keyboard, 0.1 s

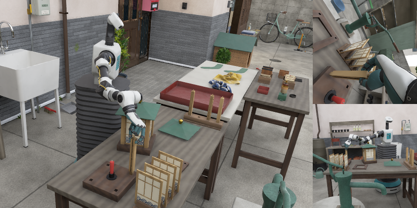R -49 770 1269, -19 88 -43, 91 -1 -42, 18, tips 15 30 124, 23 63 125, 6 63 125, -10 38 59, -21 39 54. Base. Camera 1758, 3 40 91, 100 -8 0

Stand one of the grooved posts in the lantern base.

> f2 x15
